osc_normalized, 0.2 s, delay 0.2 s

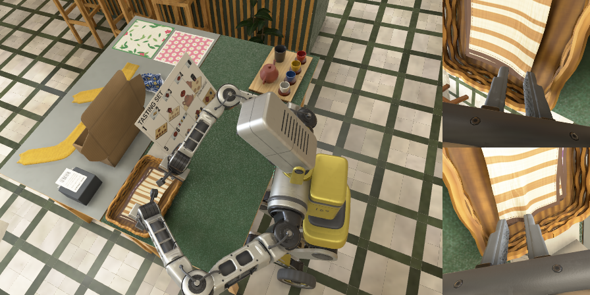R 532 35 61, 44 -9 -89, 88 -16 45, 22. L 569 240 60, 44 -7 -89, -88 16 -45, 21. Base. Camera 75 499 1186, 21 -48 -85, -96 -26 -10

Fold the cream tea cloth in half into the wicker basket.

[-0.035, 0.007, 0.097, 0.006, 0.026, 0.000, 0.38, -0.038, 0.007, 0.094, 0.006, 0.029, 0.001, 0.39, 0.000, 0.000, 0.000]
